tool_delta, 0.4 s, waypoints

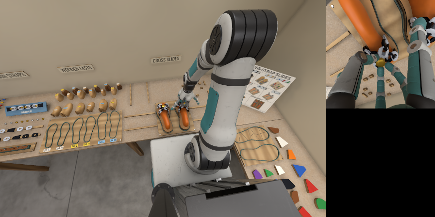R 152 748 472, -1 100 0, -24 0 97, 21, tips 0 -19 147, 99 -32 141, 11 15 147, -10 15 147, -98 -32 141. Base. Camera 862, 0 87 49, 100 0 0

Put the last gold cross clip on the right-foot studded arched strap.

R500500497500500500505t500497500i502500499m502503500r498503500l500500500 B500500500
